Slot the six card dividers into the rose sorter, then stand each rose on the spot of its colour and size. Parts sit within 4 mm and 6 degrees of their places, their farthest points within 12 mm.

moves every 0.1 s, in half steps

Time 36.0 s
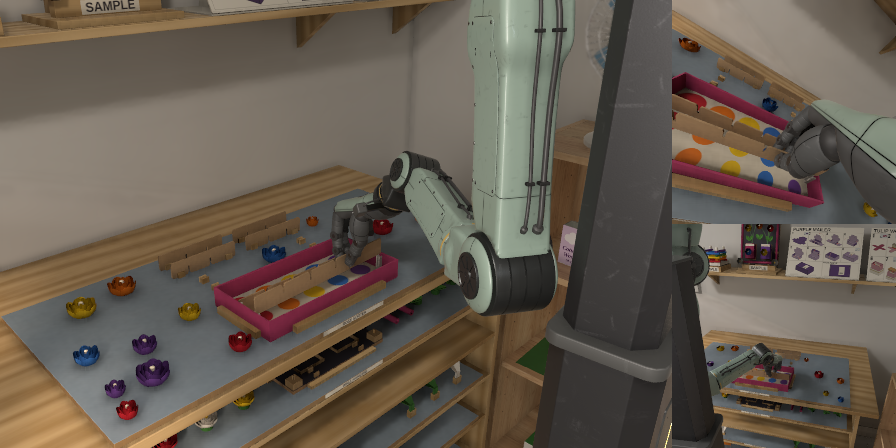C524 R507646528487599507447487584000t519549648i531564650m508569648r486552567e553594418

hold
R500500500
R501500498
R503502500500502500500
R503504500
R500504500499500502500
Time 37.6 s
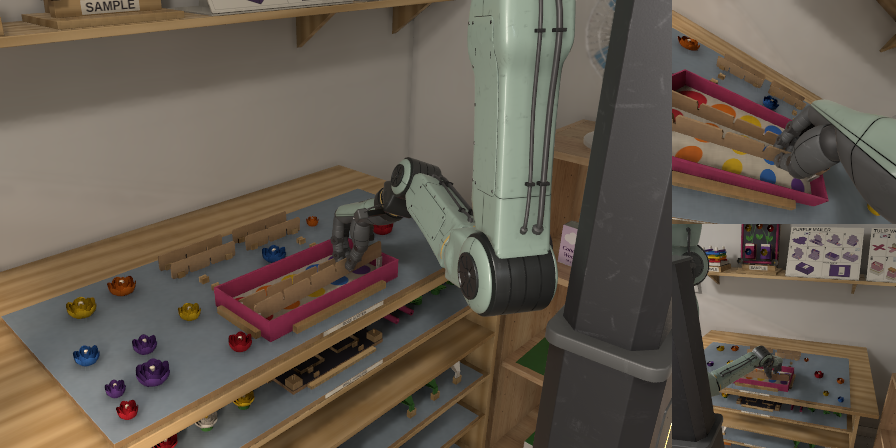C524 R507648528485599506448487584000t520549648i531564650m508569648r486552567e553594418

R500522500
R500524500
R499498502500500500500t503514495i497491496m499494497
hold
hold
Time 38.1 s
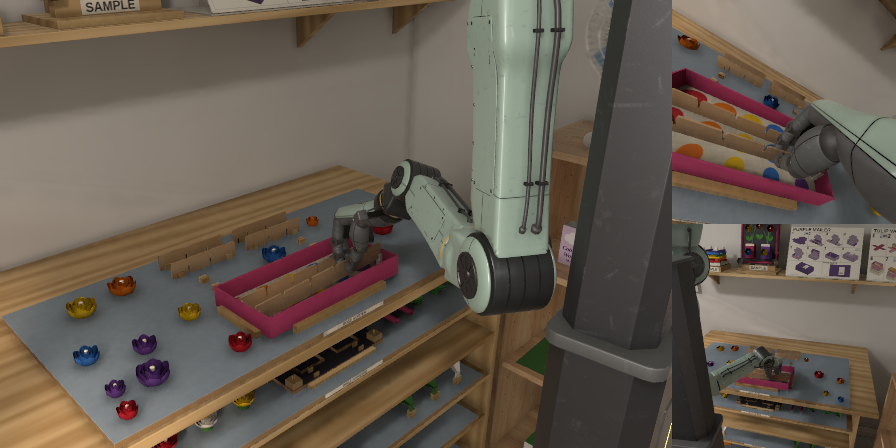C524 R507649528485599506448487584000t519549648i531564650m507569649r486552567e553594418

R501498498
hold
hold
R502498501t502509497i499494498m500496498
Rt500502500i500499500m500499500
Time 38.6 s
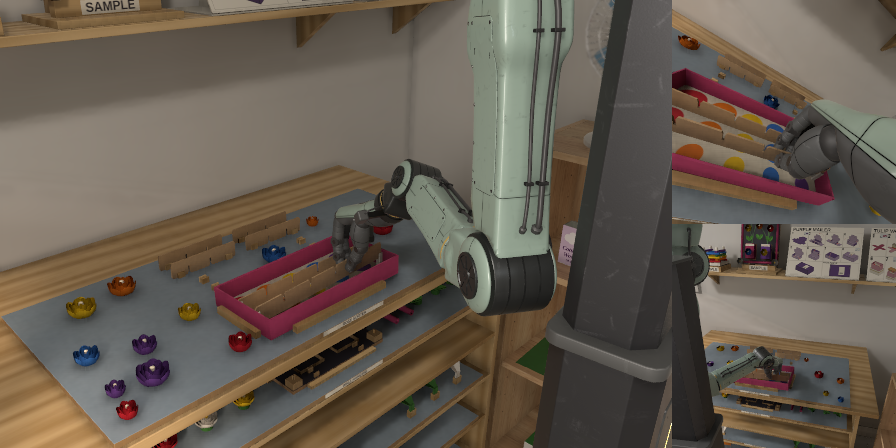C524 R507649528485599506448487584000t519549648i531564650m507569649r486552567e553594417

Rt500499500i500501500m500501500
hold
Rt500500499i500501499m500501499
Rt500499500i500501500m500501500
R501500498498500499500t500497500i500504500m500503500
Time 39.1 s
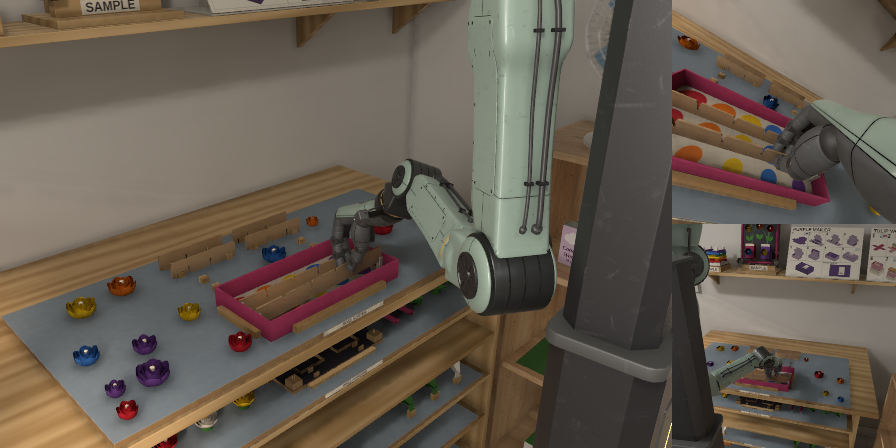C524 R507649528485599506448487584003t519546648i531566650m507571649r486552567e553594418

Ri500503500
R498500499
Rt501497500i500503500r500498505
R497500498t501497500i500503500m500500501r500498506
R489500492501496498500r500499506
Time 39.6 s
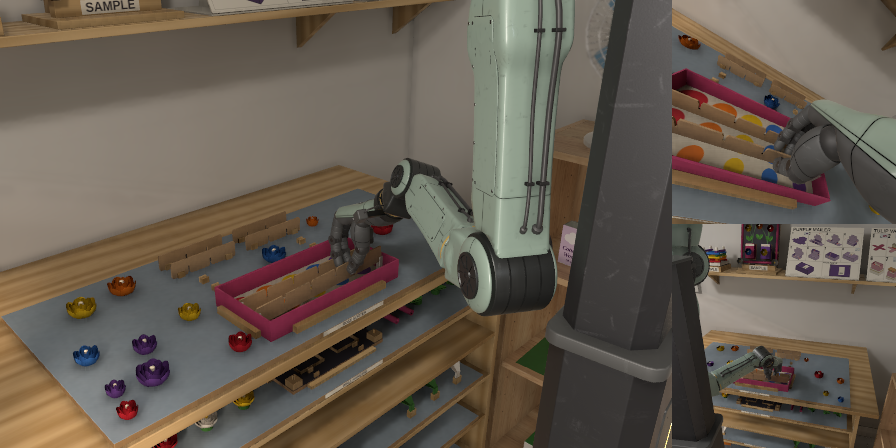C524 R506649528486599506448488584011t519542648i531571650m507574649r487550572e553594418

R479502481501492496500t500498501m501499501r500499507
R468504473498488493500m501498500r500499506
R461504468498484493500r500499505
R461504468498484493500
R466504472499486494500
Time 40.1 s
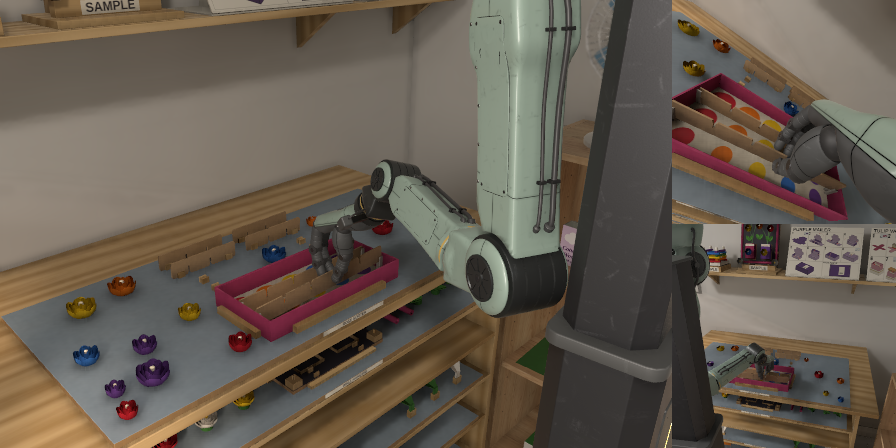C524 R497650520492600503437492577012t519540649i531572650m508572649r487549579e555594417

R473502477499490494500
R481502483500492497500
R489500492
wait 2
Rt500502499
Rt500505499i500497500m500496500
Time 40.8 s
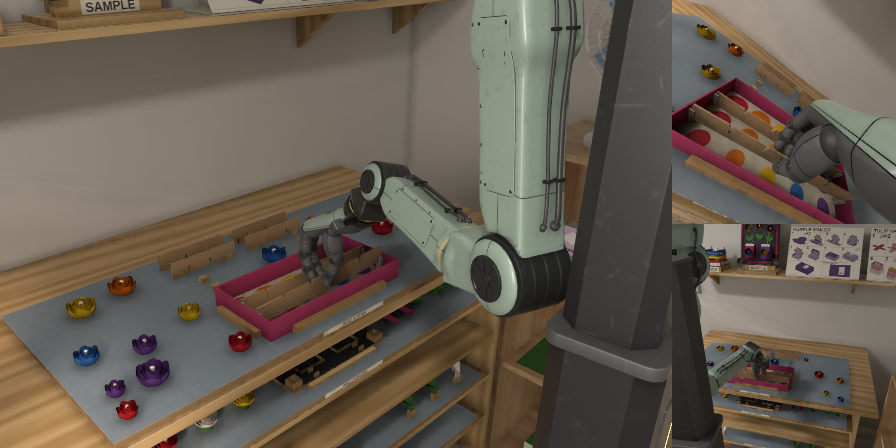C524 R494650517494600503433493574012t519541649i531572650m508572649r487549580e557594418

Rt500505500i500496500
Ri500496500m500496500
Rt500501500i500496500m500495500
Rt500498500i500496500
Ri500495500m500495500
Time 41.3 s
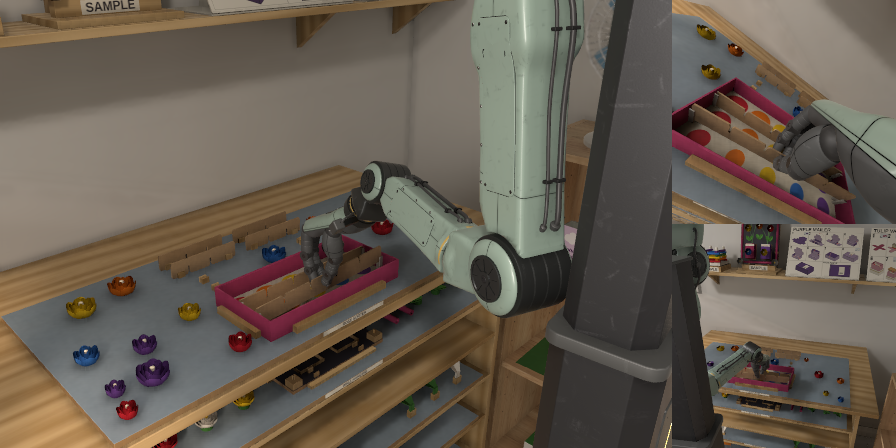C524 R494650517493600503433493574002t519544649i531566650m509565650r487549580e557594418

Rt500502500i499500500m500499500
Rt501510497i499498498m499497498r500500498
Rt502516495i498496498m499495497r500500496
Rt502517494i499494498m499492496
Ri499494498m499492496r500500497
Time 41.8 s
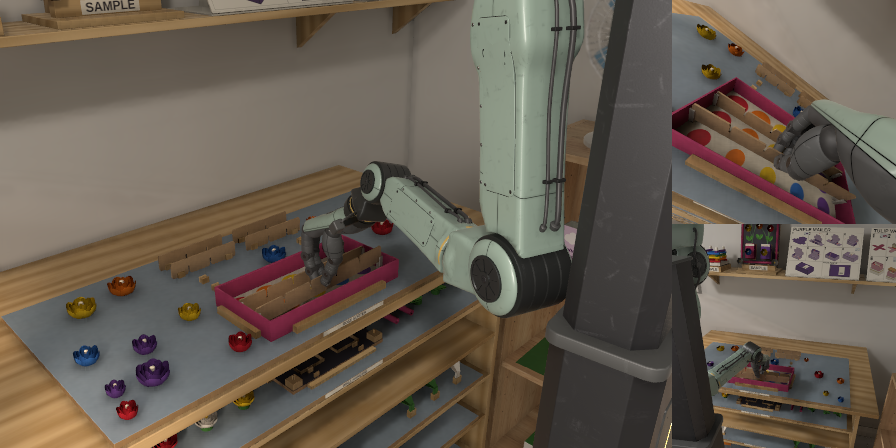C524 R494650517493600503433493574000t520547648i530564649m508564649r487549576e557594418

Ri499493498r500500497
Rm499492496r500500497
R500504500r500500497
R500508500i498494497r500501497
R500512500
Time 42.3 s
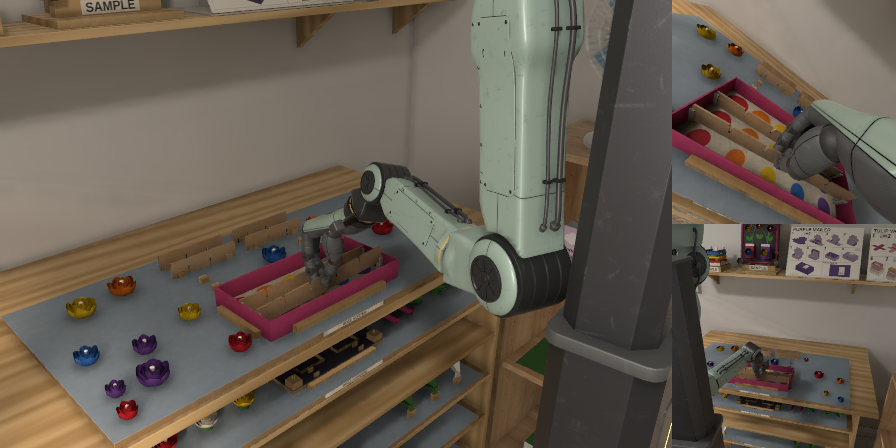C524 R494651517493600503433493574000t520546648i530563649m508564649r487549572e557594418

R500514500498500499500i499494497r500501497
R500516500
R500516500
R500516500t501516494r500501498
R500516500
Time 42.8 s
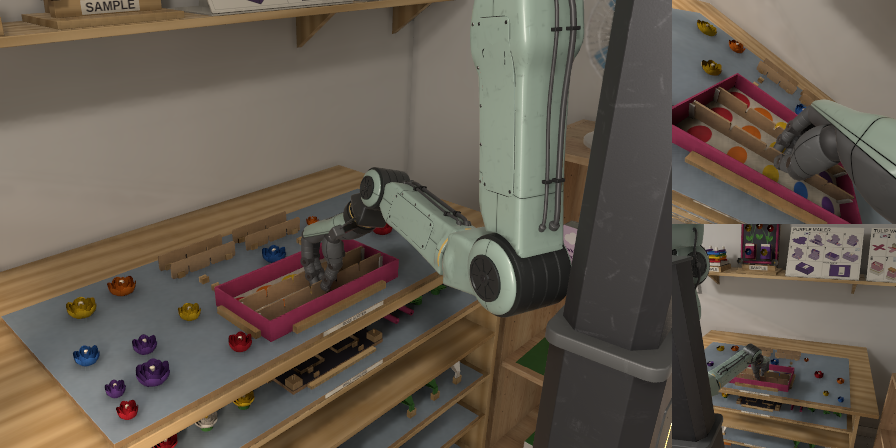C524 R494653517494600503433494574000t519547648i530563649m508564649r487550568e556594418

R500514500
hold
hold
R500510500t501510497i499496499m500495498
Rt500502500i500499500m500499500
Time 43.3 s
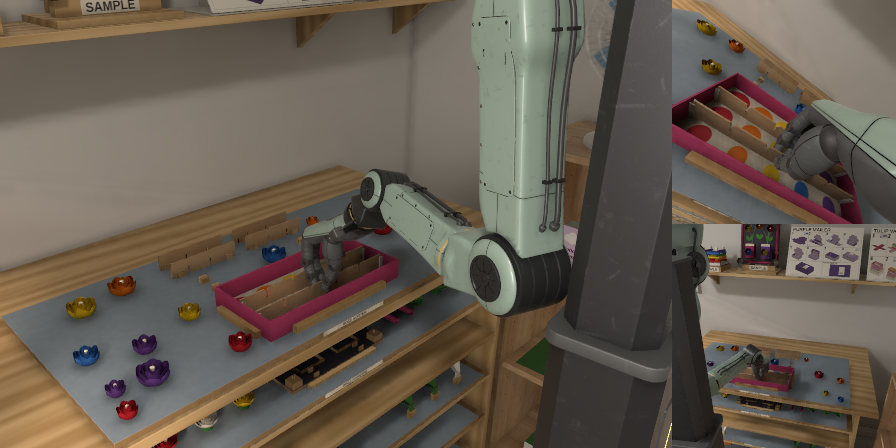C524 R494654517493600503433493574000t519547648i530563649m508564649r487551567e556594418

Rt500499500i500501500m500501500
R500506500
R497482500i500501500m500501500
R491458506t500500499i500501500m500501500
R470448520t500497500i500504500m500504500
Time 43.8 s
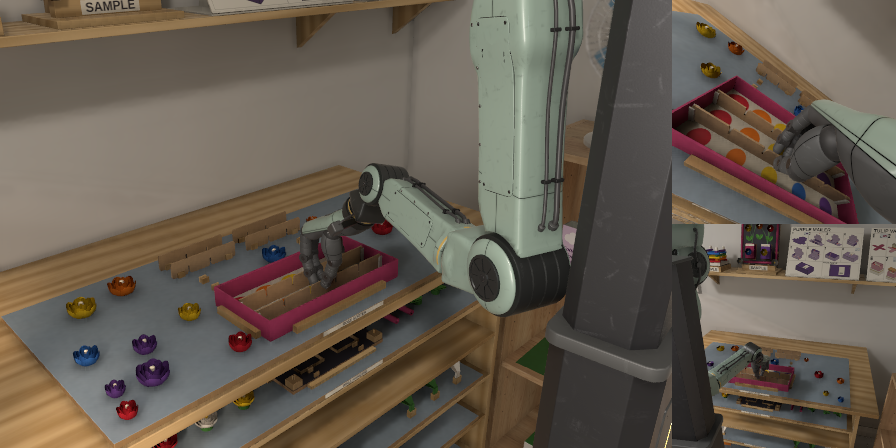C524 R493650518494600503433494574002t519544648i531565649m508565649r487551567e556594419

R445454536t500492500i500509500m500509500r500498505
R424474550501500498500t500493501i500509501m500509501r500497507
R412494559r500497508
R408500561r500499507
R410500559502500501500i500501500m500501500r500500505
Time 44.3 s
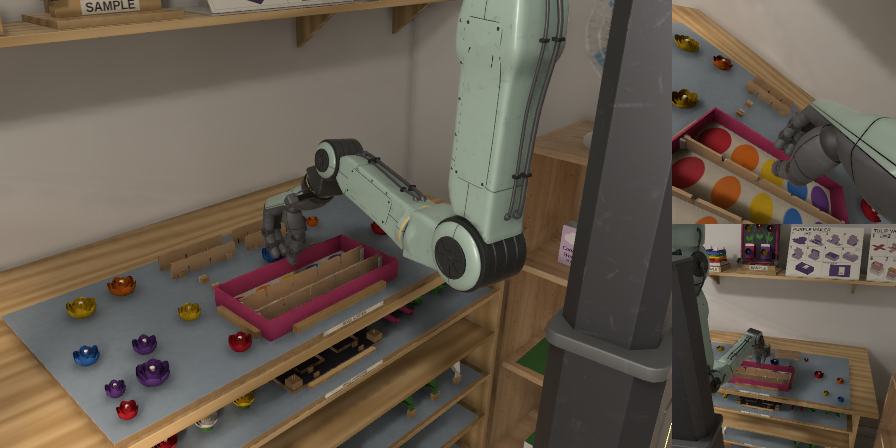C524 R473644531495600503433494574019t519537649i530574650m508575650r487548576e547596439

R410498559i500501500r500501503
R412500559503500500500
R412500559r500500501
R412500559
R423500552
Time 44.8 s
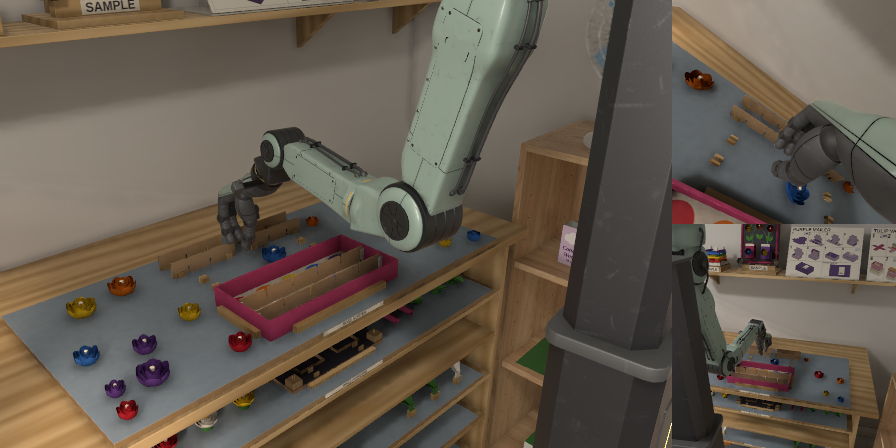C524 R448644547496600504433494574020t519537649i531575650m508576650r487548579e529591459

R435502543
R452506534503500500500
R467510523
R483508512
hold
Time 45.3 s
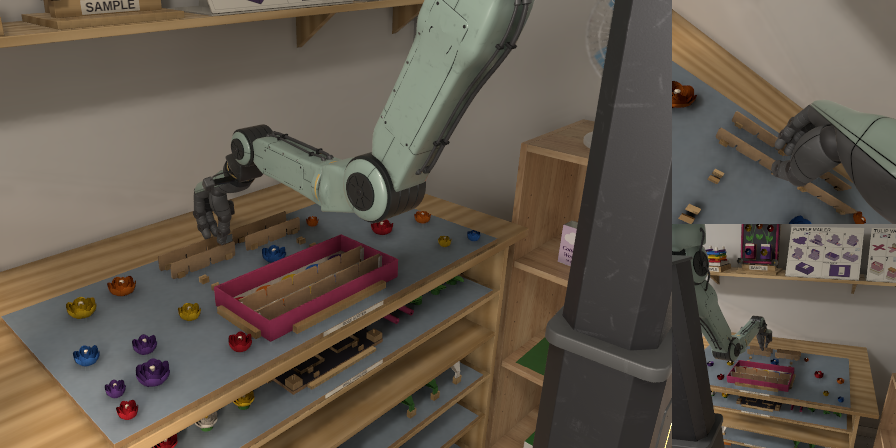C524 R436645556496600505433494574020t519537649i531575650m508576650r487548580e519585469

hold
hold
hold
R487500488504500498500
R472502474506500495500
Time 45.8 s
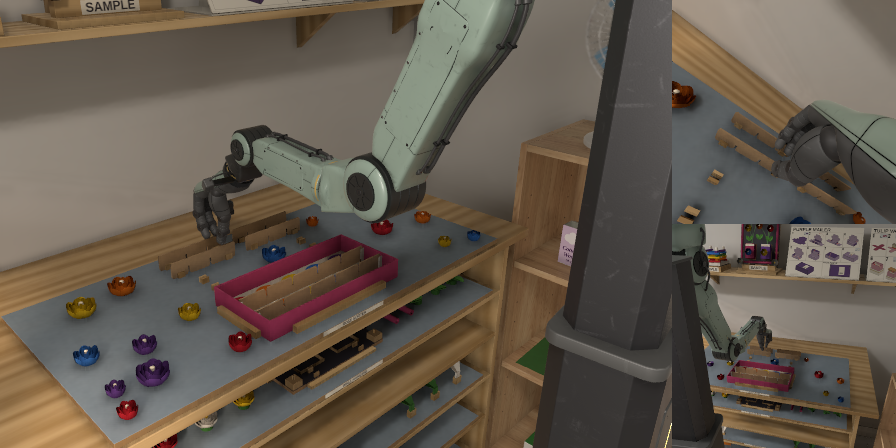C524 R435645555497600506433493574020t519537649i530575650m508576650r487548580e519585469

R462508464508500493500
R461518463508498493500
R472530474
R487540488501500498500
R497536498
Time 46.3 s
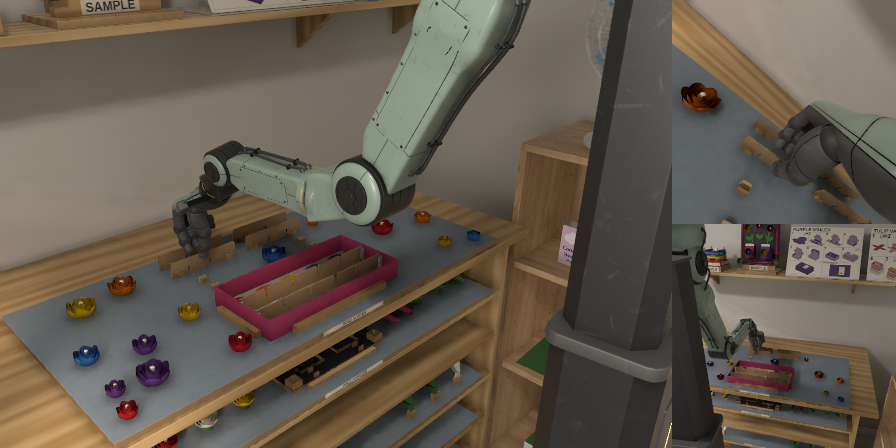C524 R427652548501599511432493573020t519537649i531575650m508576650r487548580e514585466

R500526500
R501514498
R501504498
hold
hold
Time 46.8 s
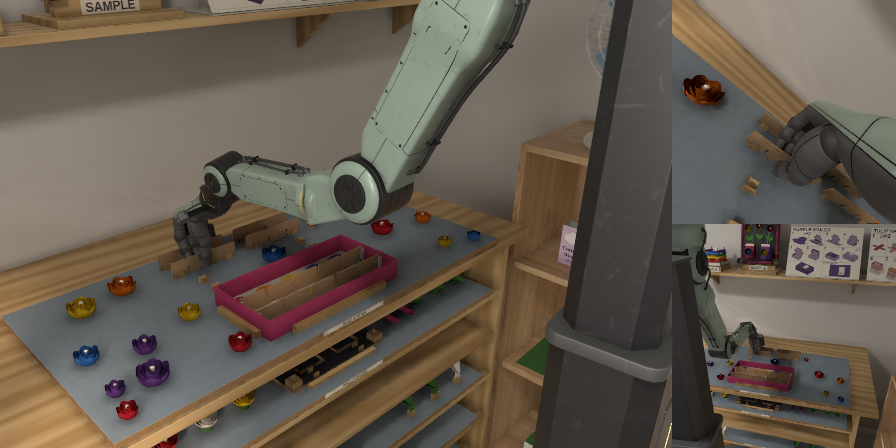C524 R427655547501599511432493573020t519537649i531575650m508576650r487548580e514584466

Rt500504500i500497500m500496500
Rt500506500i500495500m500494500
Ri500495500
Rt500505500i500495500m500494500
Rt500505500i500495500m500494500
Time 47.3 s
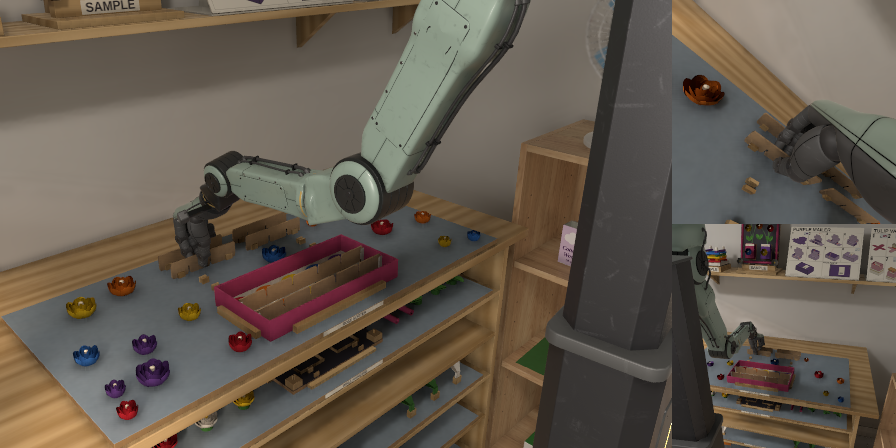C524 R427655548501599511432493573008t519543649i531570650m508569650r487548580e514584466

Rt500505500i500495500m500494500
Rt500505500i500495500m500495500
Rt500503499i500499500m500498499
Rt501510496i499497498m500495497r500501498
Rt502516494i498494497m499492495r500500496
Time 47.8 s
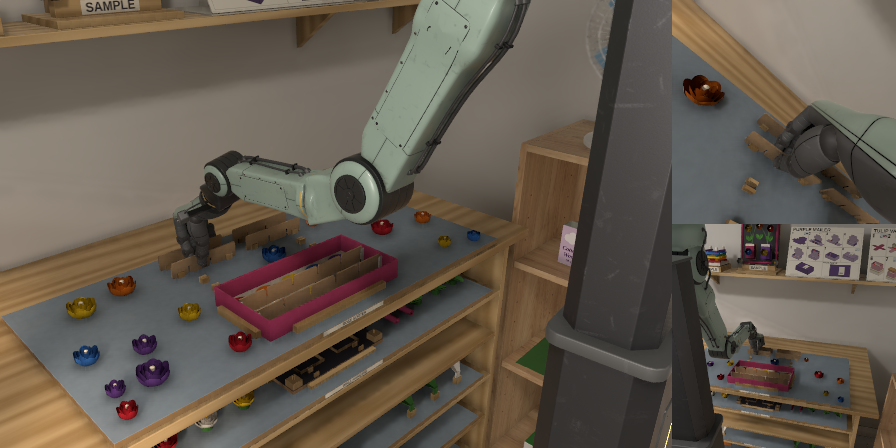C524 R428655548501599511432493573000t519546649i531565650m508565651r487548579e514584466

R500494500t502518493i498493497m499491495
R500484500i499493497m499491495r500500497
R500470500r500500497
R500460500t502516494r500500497
R500456500r500501497
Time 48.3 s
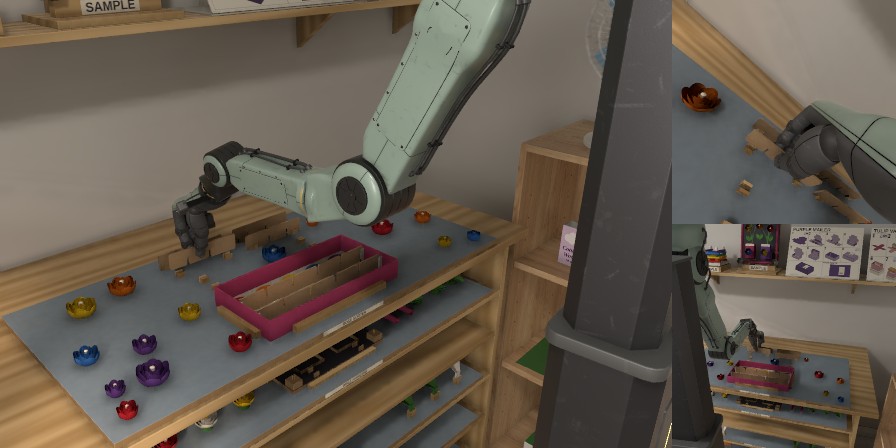C524 R427649548501599511432493573000t519548648i531565649m508565650r487548573e515585465

R500456500i498492497r500501497
R500466500
R500484500r500501497
hold
hold
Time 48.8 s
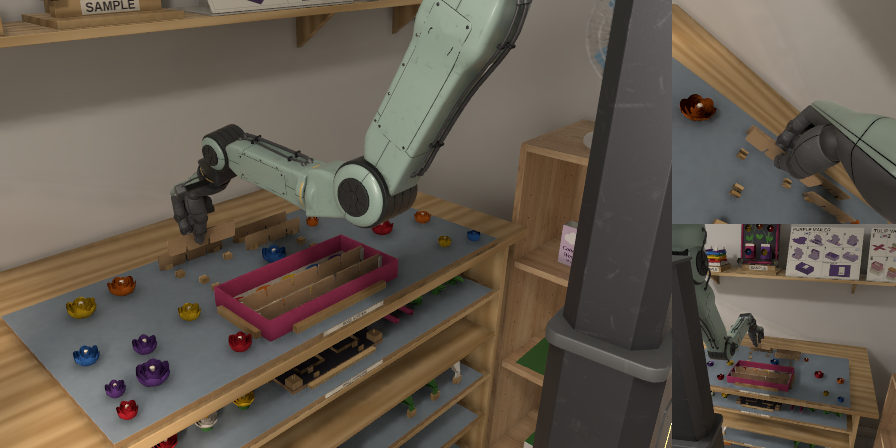C524 R428643547501599511432493573000t519548648i530565649m508565650r487550569e515585465

R512494487500484500500r500501498
R527488475500470500500
R536490469500466500500
R538496466500464500500
R538502466500464500500
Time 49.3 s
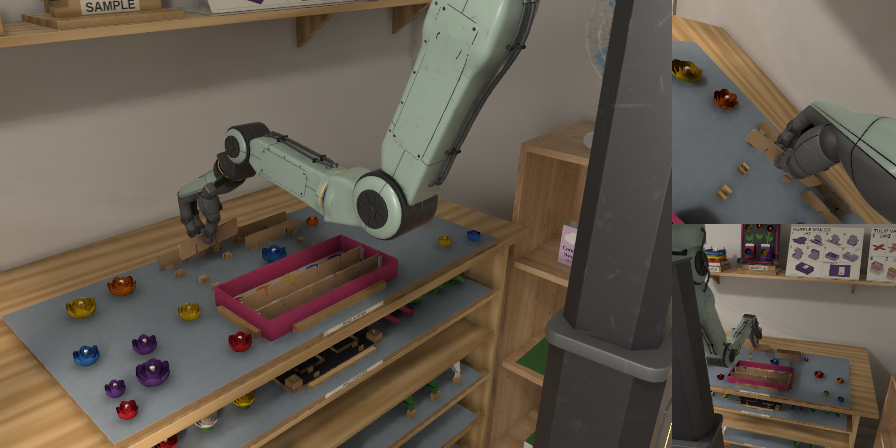C524 R434641541498599511416492554000t519548648i530565649m508565650r487551567e523589461

R537502468500464500500
R535500467498464499500
R535500467498464499500
R537502468498464499500
R537502468500464500500
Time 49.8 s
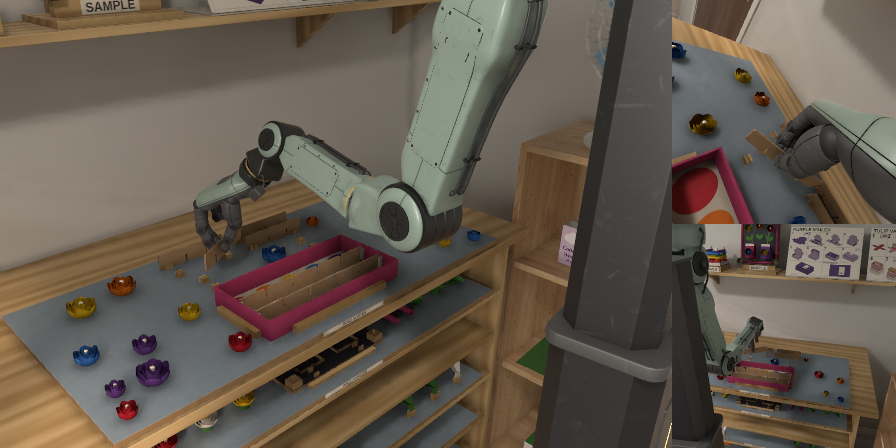C524 R444641532495599511403492523000t519548648i530565649m508565650r487551567e531592457

R535502467500464500500
R535500467498464499500
R535500467498466499500
R537502468498466499500
R537502468498464499500
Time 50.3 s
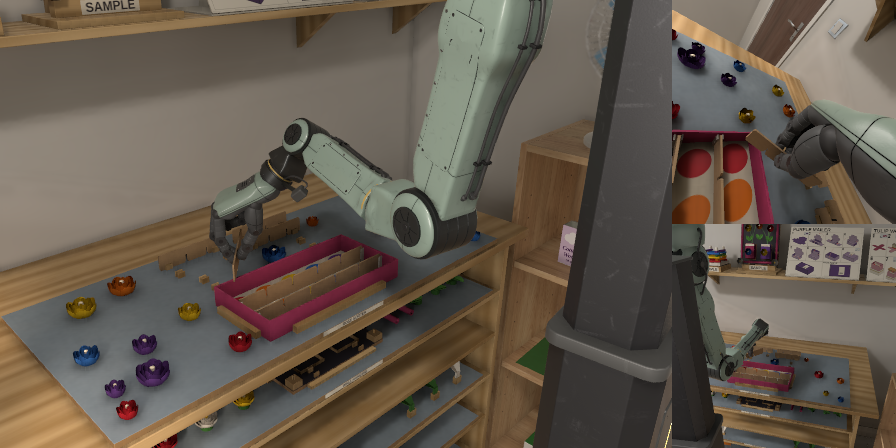C524 R454641523491599509401492489000t519548648i530565649m508565650r487551567e536593455

R535502467498464499500
R535502467498464499500
R537502468498464499500
R537500468498464499500
R535502467498464496500
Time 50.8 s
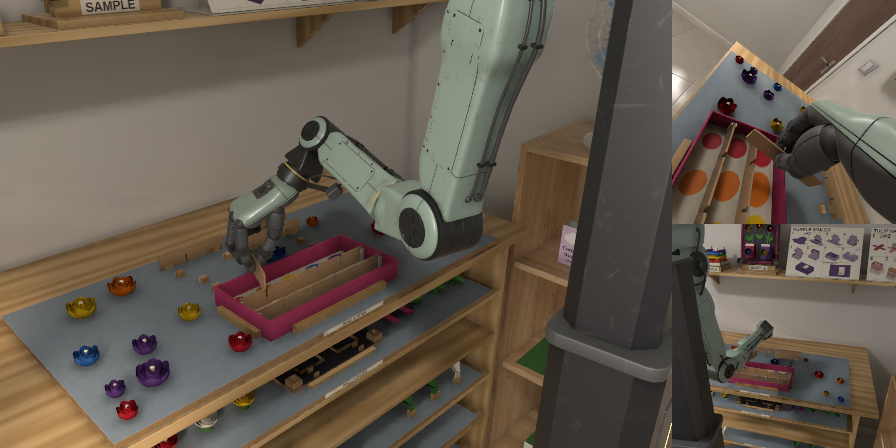C524 R463641513488599506410492457000t519548648i530565649m508565650r487551567e538593454

R535504467498464496500
R534506468498466499500
R531512473498472499500
R524516478498480499500
R514510488498488499500
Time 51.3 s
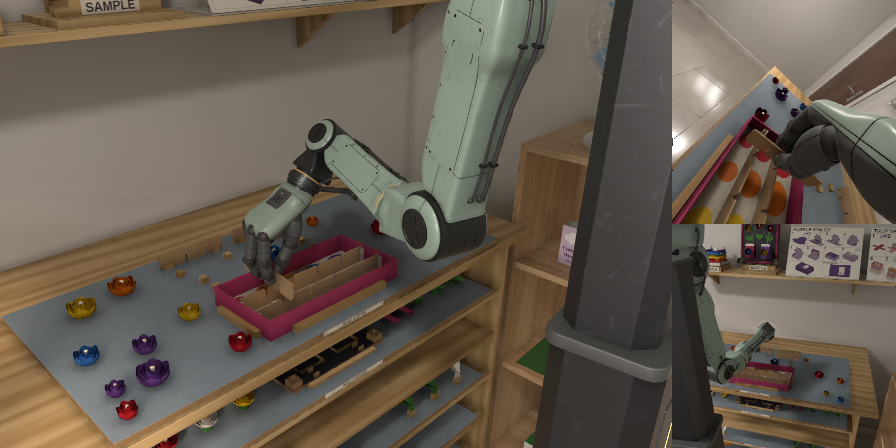C524 R472643505488599502426493433000t519548648i530565649m508565650r487551567e539594453

R505504496
hold
hold
hold
R500504500501498498500
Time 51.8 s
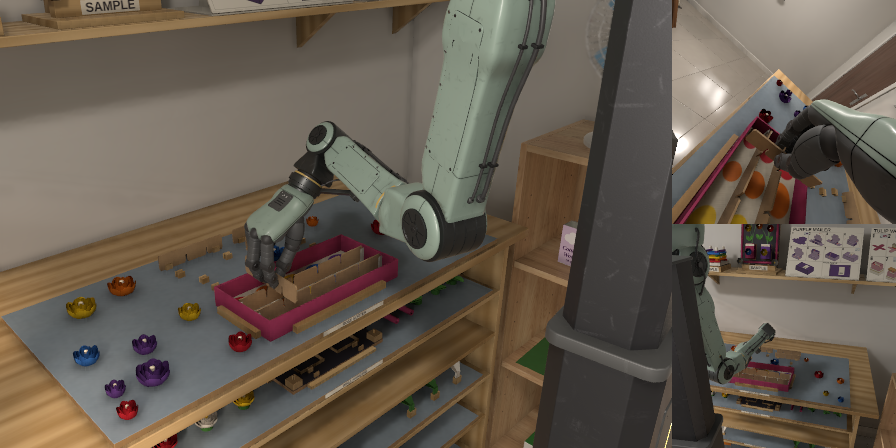C524 R472644505488599502427493432000t519548648i530565649m508565650r487551567e539594453

R500510500501496498500
R499512502500494500500
R499510502
R500510500
R501512498
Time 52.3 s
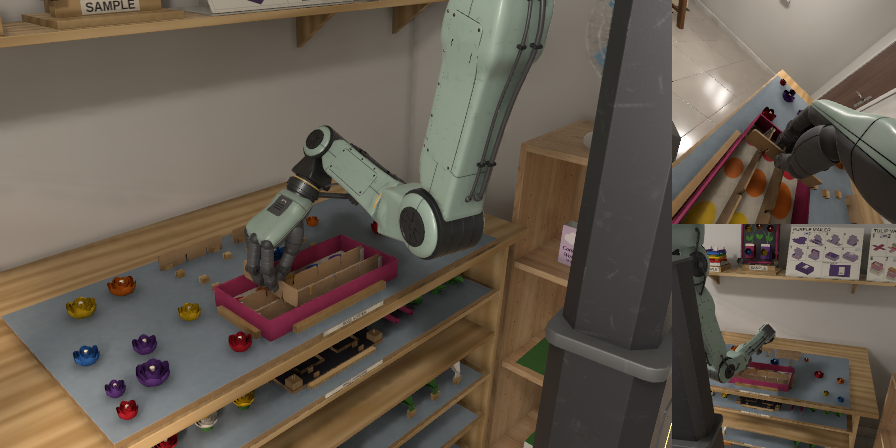C524 R472646505489599502430493429000t519548648i530565649m508565650r487551567e538593454

R501512498
R500512500
R500512500t500516495i499493498r500501500
R500512500
R500514500
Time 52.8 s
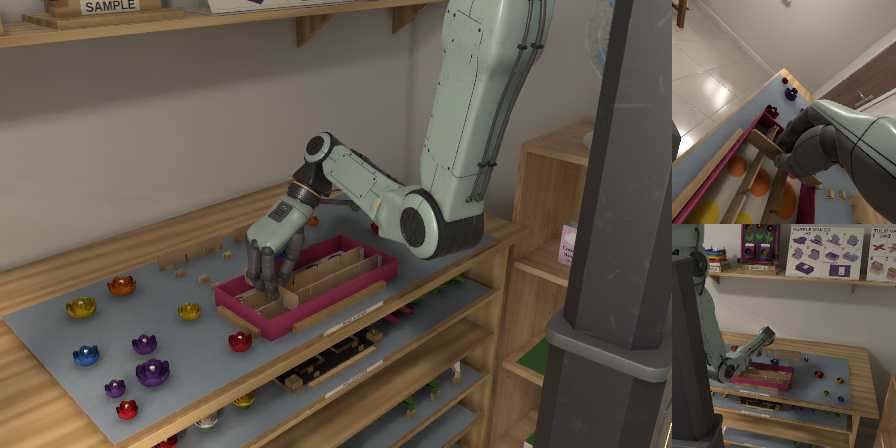C524 R472649505489599502430493429000t519548648i531565650m508564650r487552567e538593454

R500514500
R500512500
R500512500
R500514500
R499514502
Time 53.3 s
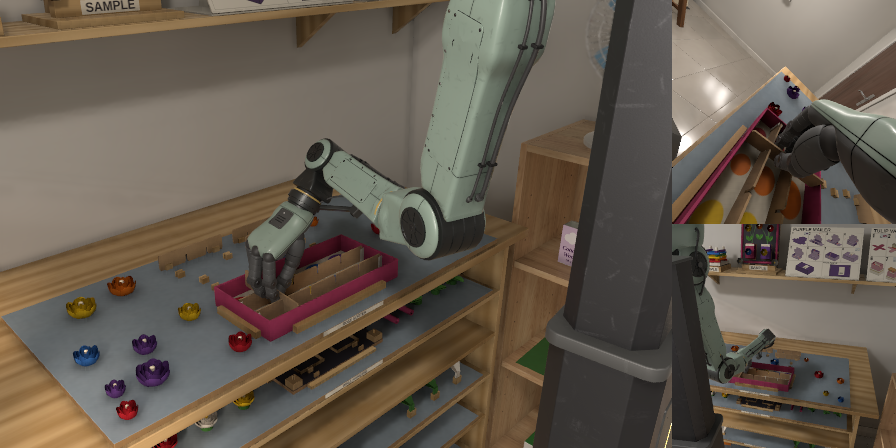C524 R472652505489599502430493429000t519548649i531565650m508565650r487552567e538593454

R499514502
R500512500
R500514500
R500514500
R500512500
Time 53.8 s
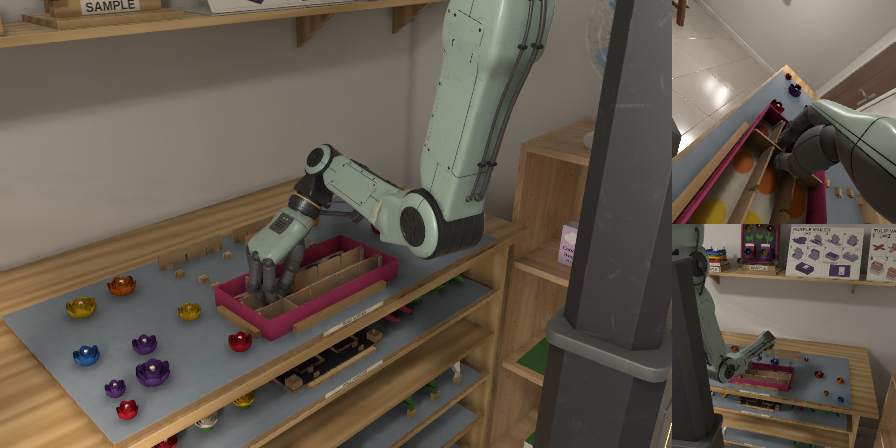C524 R472655505488599502430493429000t519548649i531565650m508565650r487552567e538593455

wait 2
Rt501509497i499496498m500495498
R500508500t500501500i500499500m500499500
Rt500499500i500501500m500501500
R498504499
R497482500t500499500i500501500m500501500
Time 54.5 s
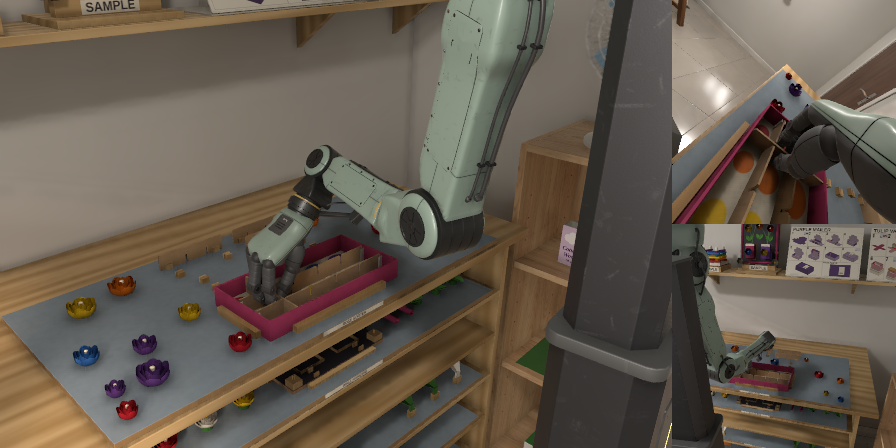C524 R472655505489599501429493429001t519546649i531567650m508566650r487552567e538593454

R496458505500502500500i500501500m500501500
R489450514500514500500t500496500i500504500m500504500
R481454525500528500500t500492500i500507500m500507500r500498505
R472468537498534499500t500491500i500508500m500508500r500496508
R466484545498536499500r500497509
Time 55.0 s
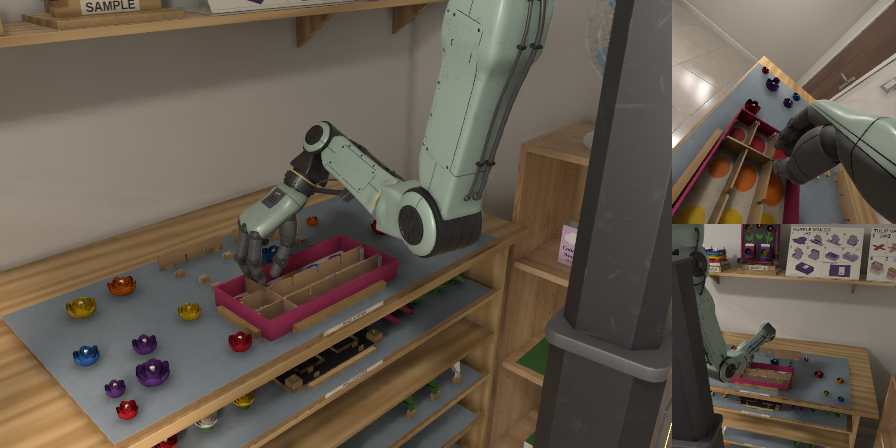C524 R467644512490599503416493446017t519538649i531574650m508574650r487549573e538593455

R462496547498536499500r500499507
R464498548498536499500
R464500548500536500500t501500500r500500503
R464500548500538500500
R464500548500538500500
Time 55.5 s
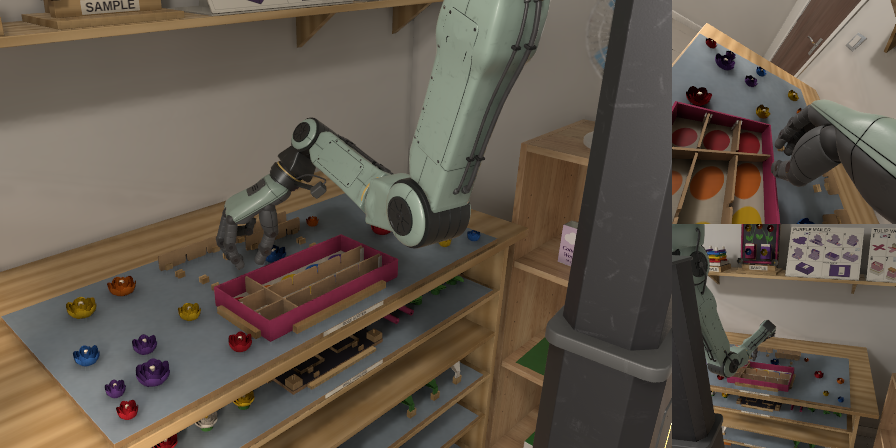C524 R457644525493600504403494478020t519536649i531576650m508576650r487548580e534592460

R464500548499536502500
R463500549499536502500
R463500549500536500500
R464500548502536501500
R464500548502536501500
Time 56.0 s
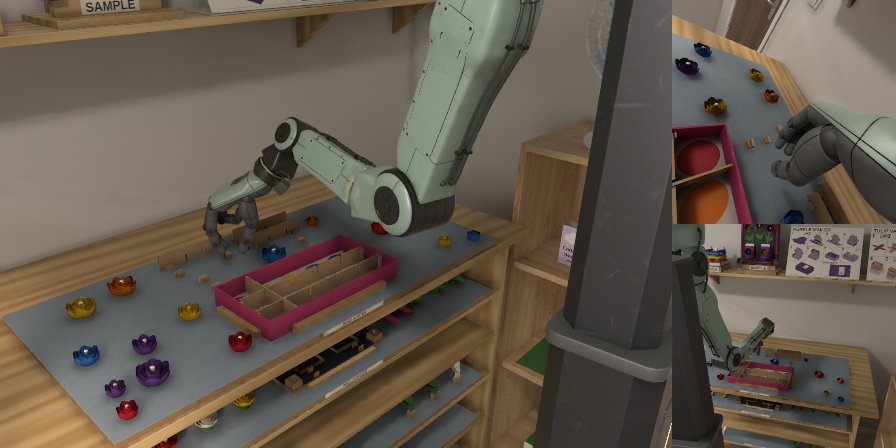C524 R447644538494600505401494513020t520536649i531576650m508576650r487548580e529589465

R464500548500536500500
R463500549500538500500
R463500549500538503500
R462500547500536503500
R464500548500536500500
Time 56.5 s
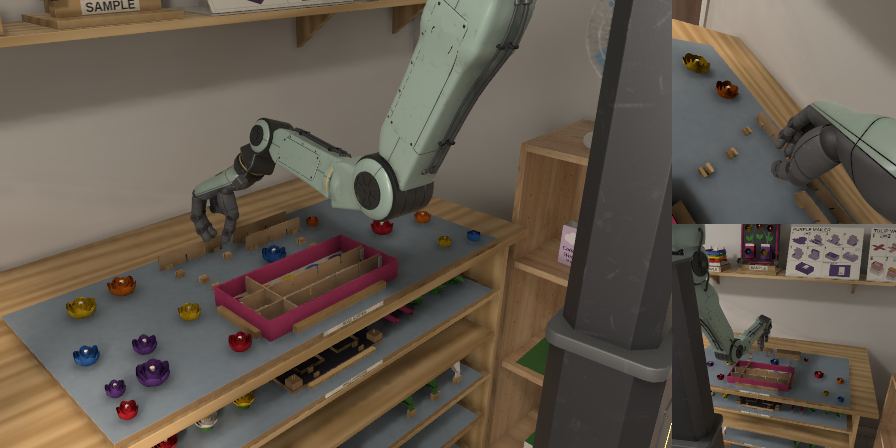C524 R437644552495600505411494546020t520536649i531576650m508576650r487548580e522586471

R464500548500536500500
R464500548502536501500
R465502546502536501500
R468506539502530501500
R477508530502522501500
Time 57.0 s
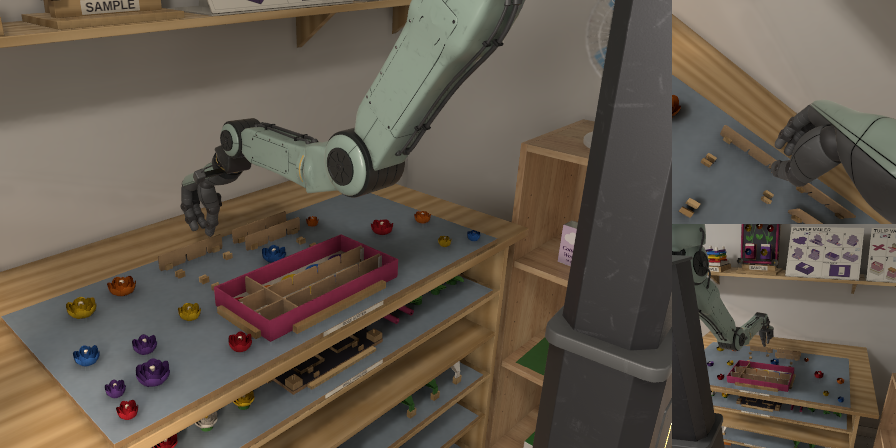C524 R428644564496600505430493571020t520536649i531576650m508576650r487548580e512579478

R488506516
R496502505
hold
R500500500500500500500
hold
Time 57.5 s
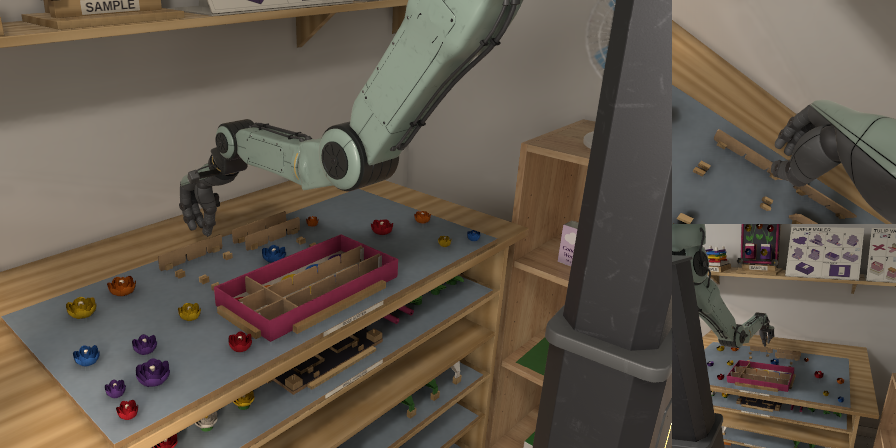C524 R427645565496600506432493573020t520536649i531576650m508576650r487548580e510577480

R500500500
R500502497
R490508487
R481518478500502500500
R483532479
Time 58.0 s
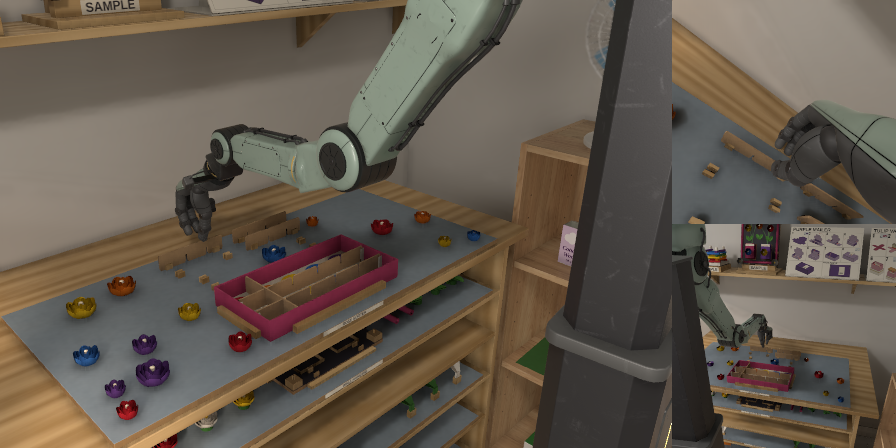C524 R424648562496600505433493574020t520536649i531576650m508576650r487548580e509577479

R487542488
R495540496
R500528500
R503514500
hold
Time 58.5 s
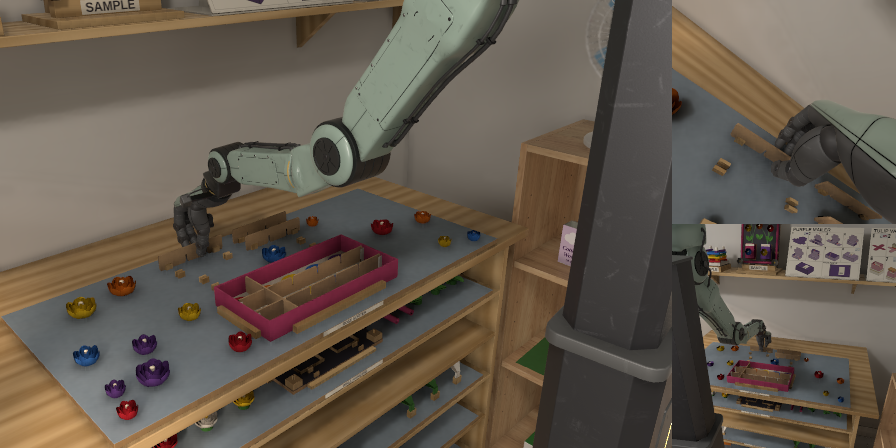C524 R423656561496600505433493574020t520536649i531576650m508576650r487548580e506575480

hold
hold
Rt500503500i500498500m500498500
Rt500506500i500495500m500495500
Ri500495500m500495500
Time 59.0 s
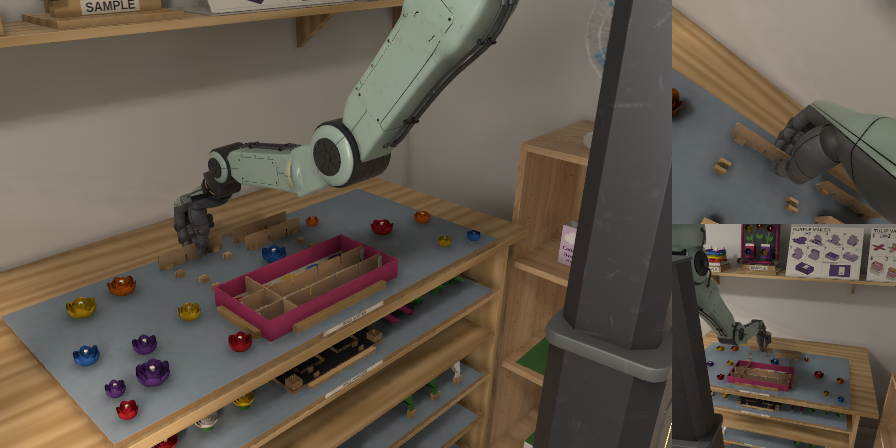C524 R423656561496600506433493574013t520540649i531573650m508572650r487548580e507575479

Rt500505500i500495500m500495500
Rt500505500i500495500m500495500
Rt500505500i500495500m500495500
Rt500505500i500494500m500494500
Rm500497500
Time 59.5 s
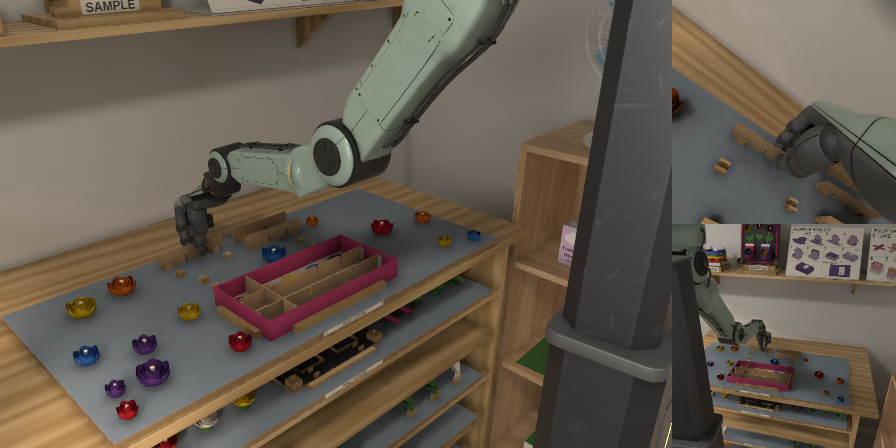C524 R423655561496600506433493574000t520546649i531565651m508566651r487548580e507575479

Rt500507498i499497499m500497498r500500499
Rt501514494i498496497m500495496r500500496
R500498500t502519492i498493496m499493495
R499488502t502517493m499492496r500500496
R499476502i499492497m499491496r500500497
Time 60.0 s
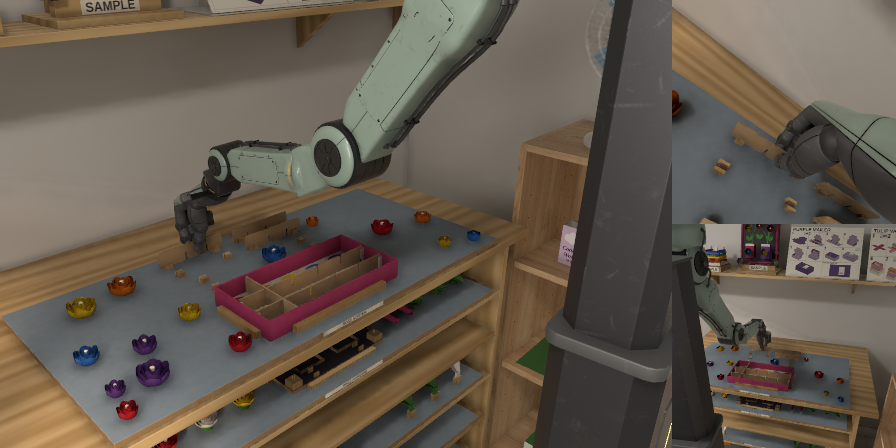C524 R423654561496600506433493574000t520548648i531565649m508566649r487548575e507575479

R498464499r500500497
R498458499r500501497
R500456500
R500460500r500501497
R500476500
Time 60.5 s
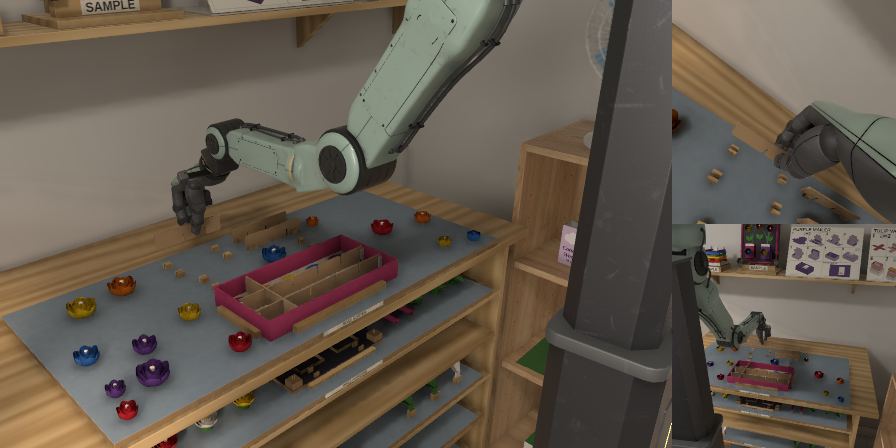C524 R423643561496600506433493574000t520548648i531565649m508565649r487550571e509577477

Rr500501497
hold
hold
R524492495499514502500r500501499
R547486488499528502500
R563490483500534500500
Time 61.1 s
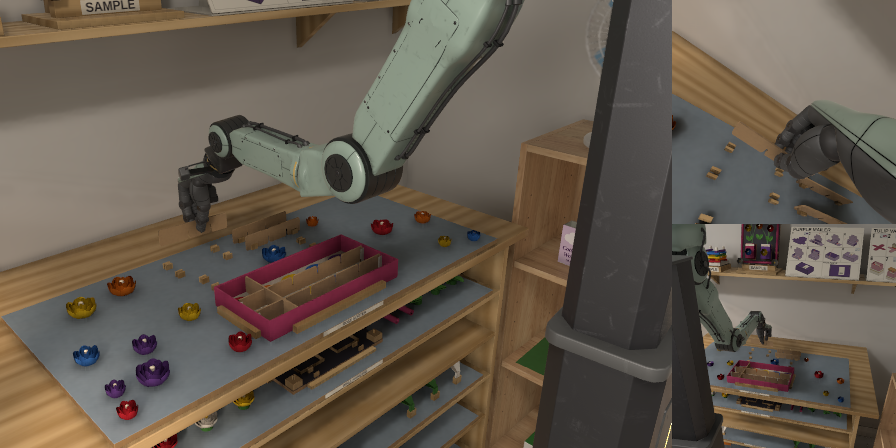C524 R428641560495600505441493580000t520548648i531565649m508565649r487551568e512581473

R567496481501536498500
R569502479500538497500
R567502481498538499500
R566502482500536500500
R569502482501536498500
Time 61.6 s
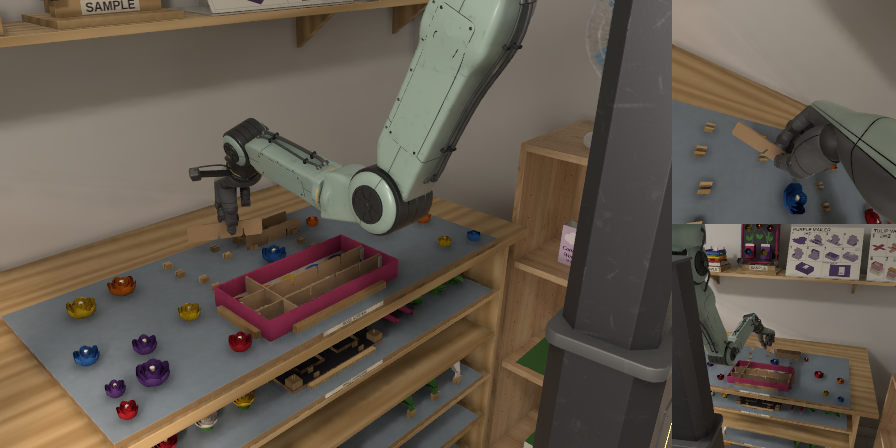C524 R446641555497600507471493596000t520548648i531565649m508565649r487551568e522588463

R570500480500538497500
R567500481498538499500
R566502482498536499500
R568502484500536497500
R569502482500538497500
